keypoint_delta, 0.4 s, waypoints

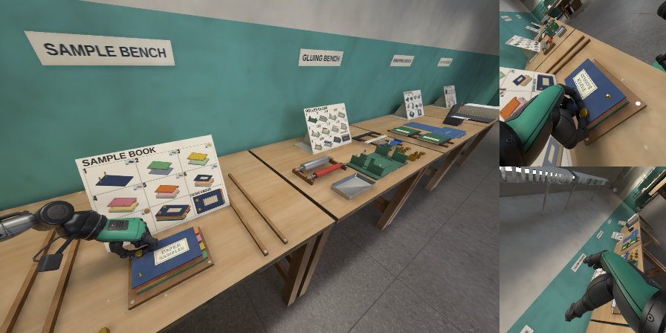R 302 -123 93, -52 -8 85, 84 -20 50, 96, tips 15 -12 123, 21 106 124, 4 106 125, -13 107 122, -28 104 102. L -308 471 277, 1 100 1, -90 1 -44, 5, tips 13 -33 107, 21 -61 108, 6 -45 70, -10 -41 62, -21 -41 56. Base. Camera 1336, 1 53 85, 100 -1 0

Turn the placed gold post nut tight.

R500500499 L501500499503500502495500497t496493498i505507498m500500499r500500500l500500500 B500500500
